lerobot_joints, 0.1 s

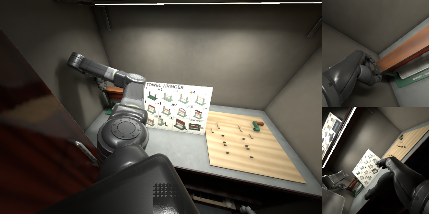R joints -31 12 -3 138 -86 58 -163, 197 -21 182, -28 96 6, 96 27 3, 96, tips 15 -12 123, 21 106 124, 4 106 125, -13 107 122, -28 104 102. L joints 70 66 90 76 -40 -96 -80, -31 823 212, -7 5 -100, -59 -81 0, 20, tips 16 -22 125, 15 -71 126, 6 -43 70, -10 -40 61, -22 -40 55. Torso joints 390. Base. Head 63 41. Camera 26 78 590, 34 67 -66, 89 -45 0
{"right_j1.pos": -31.1, "right_j2.pos": 12.4, "right_j3.pos": -2.5, "right_j4.pos": 138.4, "right_j5.pos": -85.8, "right_j6.pos": 57.8, "right_j7.pos": -162.9, "right_grip.pos": 100, "right_thumb_x.pos": 15.0, "right_thumb_y.pos": -12.0, "right_thumb_z.pos": 123.1, "right_index_x.pos": 21.1, "right_index_y.pos": 105.7, "right_index_z.pos": 124.2, "right_middle_x.pos": 4.0, "right_middle_y.pos": 106.3, "right_middle_z.pos": 125.3, "right_ring_x.pos": -12.5, "right_ring_y.pos": 106.7, "right_ring_z.pos": 121.6, "right_little_x.pos": -28.1, "right_little_y.pos": 104.4, "right_little_z.pos": 102.2, "left_j1.pos": 70.0, "left_j2.pos": 65.5, "left_j3.pos": 89.6, "left_j4.pos": 75.7, "left_j5.pos": -40.1, "left_j6.pos": -95.9, "left_j7.pos": -79.9, "left_grip.pos": 20, "left_thumb_x.pos": 15.6, "left_thumb_y.pos": -22.3, "left_thumb_z.pos": 124.5, "left_index_x.pos": 15.3, "left_index_y.pos": -70.9, "left_index_z.pos": 125.9, "left_middle_x.pos": 6.4, "left_middle_y.pos": -42.9, "left_middle_z.pos": 69.7, "left_ring_x.pos": -10.2, "left_ring_y.pos": -39.8, "left_ring_z.pos": 61.2, "left_little_x.pos": -22.1, "left_little_y.pos": -40.0, "left_little_z.pos": 54.7, "t1.pos": 389.9, "forward.pos": 0.0, "left.pos": 0.0, "turn_left.pos": 0.0, "pan.pos": 63.0, "tilt.pos": 41.3}

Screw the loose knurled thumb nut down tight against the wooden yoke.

{"right_j1.pos": -31.1, "right_j2.pos": 12.4, "right_j3.pos": -2.5, "right_j4.pos": 138.3, "right_j5.pos": -85.8, "right_j6.pos": 57.8, "right_j7.pos": -162.8, "right_grip.pos": 100, "right_thumb_x.pos": 14.9, "right_thumb_y.pos": -12.0, "right_thumb_z.pos": 123.1, "right_index_x.pos": 21.1, "right_index_y.pos": 105.6, "right_index_z.pos": 124.2, "right_middle_x.pos": 3.9, "right_middle_y.pos": 106.3, "right_middle_z.pos": 125.3, "right_ring_x.pos": -12.6, "right_ring_y.pos": 106.7, "right_ring_z.pos": 121.6, "right_little_x.pos": -28.2, "right_little_y.pos": 104.3, "right_little_z.pos": 102.2, "left_j1.pos": 70.2, "left_j2.pos": 62.0, "left_j3.pos": 89.0, "left_j4.pos": 80.3, "left_j5.pos": -41.6, "left_j6.pos": -91.0, "left_j7.pos": -72.3, "left_grip.pos": 21, "left_thumb_x.pos": 15.1, "left_thumb_y.pos": -22.3, "left_thumb_z.pos": 124.5, "left_index_x.pos": 15.1, "left_index_y.pos": -70.5, "left_index_z.pos": 125.9, "left_middle_x.pos": 6.4, "left_middle_y.pos": -43.9, "left_middle_z.pos": 72.7, "left_ring_x.pos": -10.2, "left_ring_y.pos": -39.9, "left_ring_z.pos": 63.2, "left_little_x.pos": -22.1, "left_little_y.pos": -40.0, "left_little_z.pos": 57.7, "t1.pos": 389.9, "forward.pos": 0.1, "left.pos": 0.0, "turn_left.pos": 0.0, "pan.pos": 63.0, "tilt.pos": 41.3}
